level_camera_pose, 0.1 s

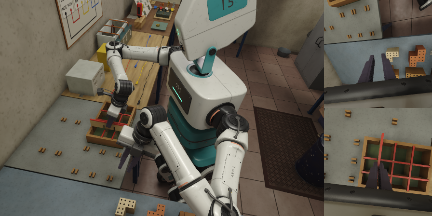R -186 782 683, -32 95 5, 16 0 99, 5. L -68 670 393, -32 95 -7, 94 30 -17, 22. Base. Camera 1733, 6 69 72, 100 -9 0
R453695421468595505516500599005 L483668348468595493594530483022 B500500500

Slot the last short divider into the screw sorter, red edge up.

R454697420468595505516500599000
